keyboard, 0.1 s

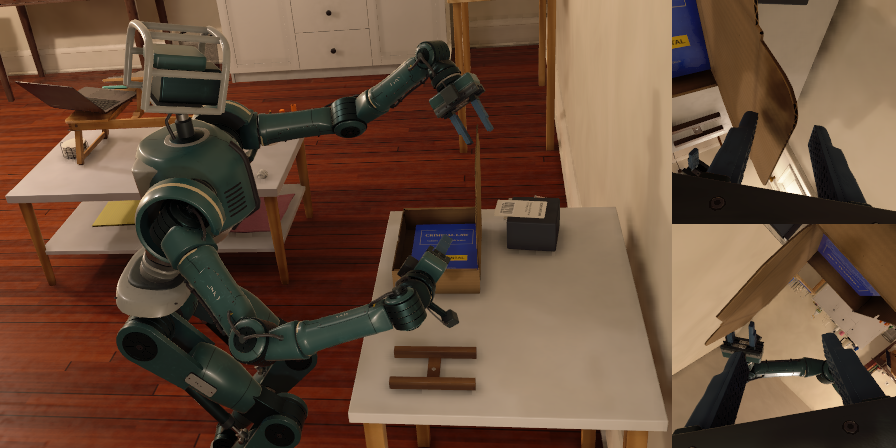R 93 895 1393, 36 8 93, -52 85 12, 62. L 220 782 1690, 37 68 -63, 80 -58 -15, 44. Base. Camera 1068, -6 50 86, 99 12 0

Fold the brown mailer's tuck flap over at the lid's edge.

L> a3 f4 s1 l2 x11
